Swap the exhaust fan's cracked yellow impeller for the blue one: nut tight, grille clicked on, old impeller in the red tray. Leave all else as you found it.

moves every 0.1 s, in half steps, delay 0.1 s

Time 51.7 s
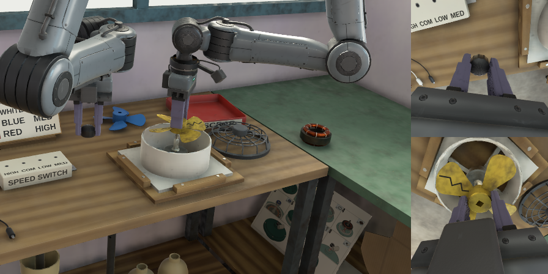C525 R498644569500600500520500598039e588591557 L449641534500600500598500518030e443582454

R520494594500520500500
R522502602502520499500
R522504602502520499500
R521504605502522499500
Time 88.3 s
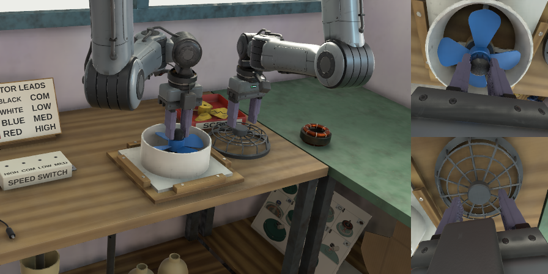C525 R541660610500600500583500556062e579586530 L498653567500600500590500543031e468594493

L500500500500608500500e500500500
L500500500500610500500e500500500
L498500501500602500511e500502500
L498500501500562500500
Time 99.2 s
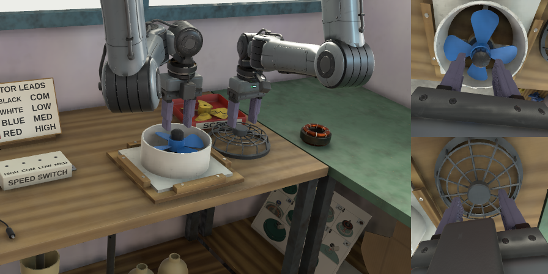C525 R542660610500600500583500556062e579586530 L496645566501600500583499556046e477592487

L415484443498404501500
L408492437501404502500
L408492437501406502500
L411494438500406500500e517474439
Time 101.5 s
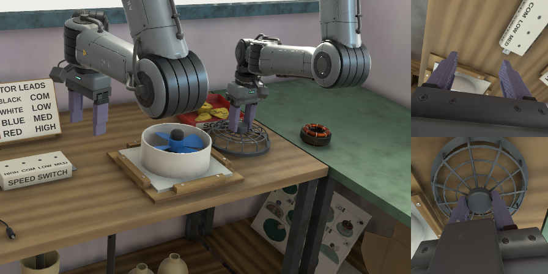C525 R541662610500600500583500556040e578587531 L449637534500600501426500568070e493579458

R496406497
R484402485
R470410470
R449434449
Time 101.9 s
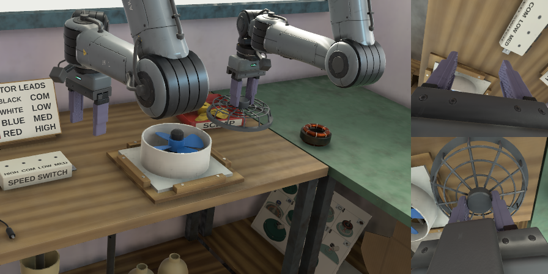C525 R538642608500600500583500556040e585585531 L449637534500600501426500568070e494579458

R433460434
R425484425
R421496422
R420500421
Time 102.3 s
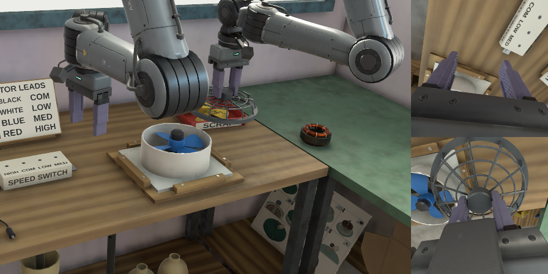C525 R526635596500600501583499556040e598584542 L449637534500600501426500568070e493579458

R420502421
R423502422
R425502425
R437508437
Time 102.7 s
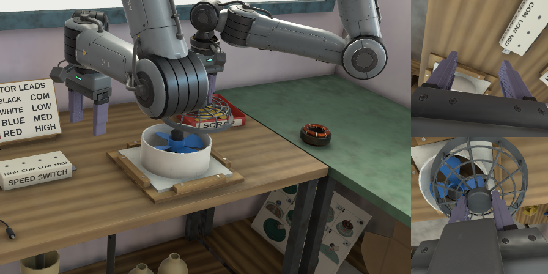C525 R507635576500600501583499556040e597587558 L449637534500600501426500568070e493579458

R451516452
R469526473
R485530487
R496518495
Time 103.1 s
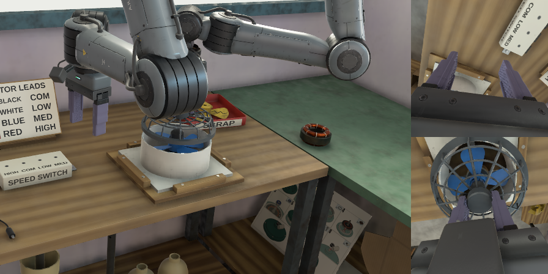C525 R498639567500600500583500556040e589591563 L449637534500600501426500568070e493579458

hold
hold
hold
R500512500
R503524501
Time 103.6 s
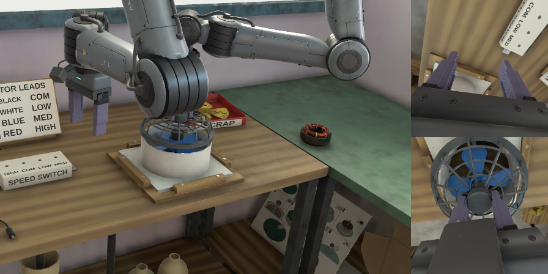C525 R498640567500600500583500556040e588591563 L449637534500600501426500568070e493579458

R503524501
R500518500
R497516499
R500518500
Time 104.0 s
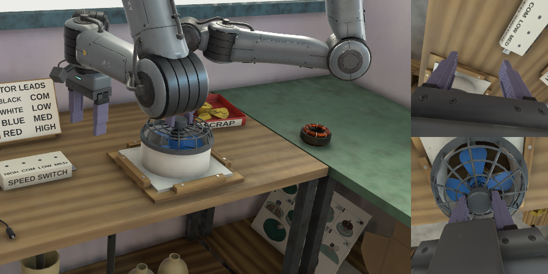C525 R498645567500600500583500556040e589590562 L449637534500600501426500568070e493579458

R501522502
R501526502
R501526502
hold
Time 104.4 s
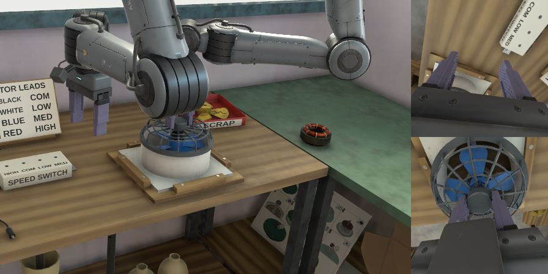C525 R498646567500600500583500556040e588590563 L450637534500600501426500568070e493579458

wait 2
R501520502
R501512502
R501504502
R501498502
hold
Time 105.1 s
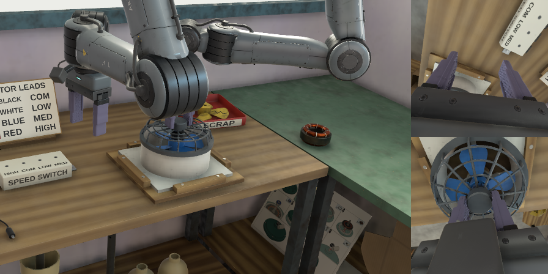C525 R498646567500600500583500556040e589591562 L449637534500600501426500568070e493579458

R501496502
hold
hold
R500500500500500500500
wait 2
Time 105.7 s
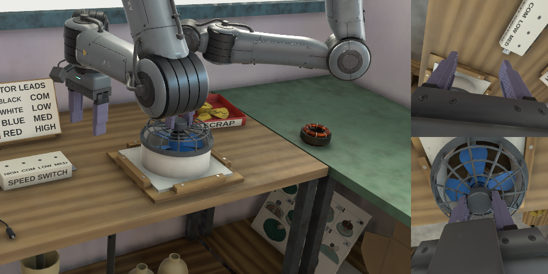C525 R498646567500600500582500557040e589591562 L449637534500600501426500568070e494579458

hold
R500500500500500500522
hold
hold
hold
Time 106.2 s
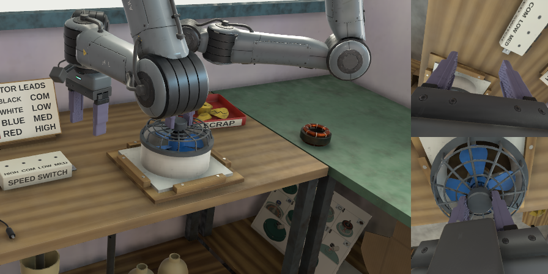C525 R498646567500600500582500557040e589591562 L449637534500600501426500568070e493579458

hold
hold
hold
hold
R500494500
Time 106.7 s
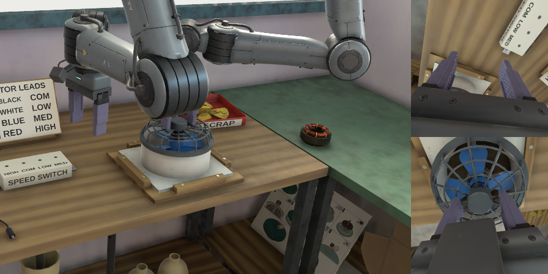C525 R498646567500600500582500557062e589591562 L449637534500600501426500568070e493579458

R501476502500502500500
R505458506
R520448515
R538452524500500500518
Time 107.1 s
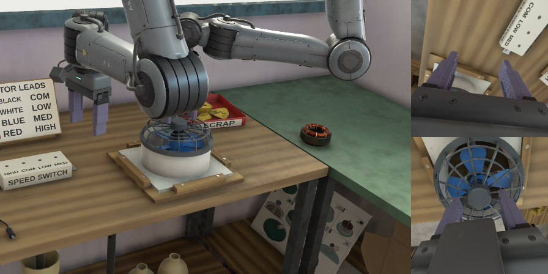C525 R499641568500600500583500556062e589590562 L449637534500600501426500568070e493579458

R560474538
R574492549
R579498553
R573500552
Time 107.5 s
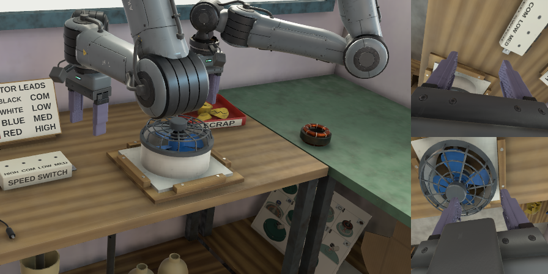C525 R511634576500600500583501556075e599586557 L449637534500600501426500568070e494579458

R566500546
R556498540
R542498529
R526500518
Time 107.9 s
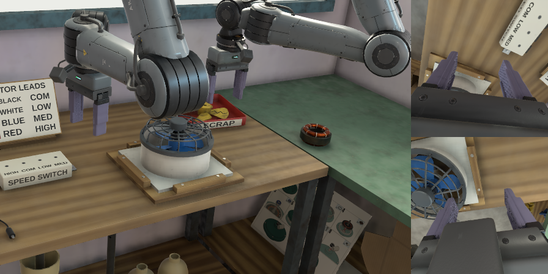C525 R526633586500600499583501556080e606581544 L449637534500600501426500568070e494579458

R511500510
hold
hold
hold
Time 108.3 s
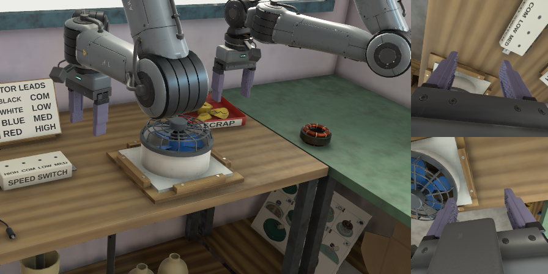C525 R529633588500600500583500556080e606579541 L449637534500600501426500568070e493579458

hold
hold
hold
hold
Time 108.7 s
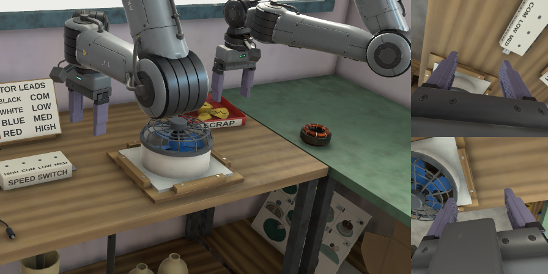C525 R529633588500600500583500556080e606579541 L449637534500600501426500568070e493579458

hold
hold
hold
hold
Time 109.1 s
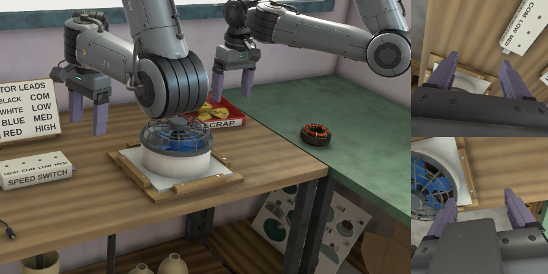C525 R529633588500600500583500556080e606579541 L449637534500600501426500568070e493579458

done
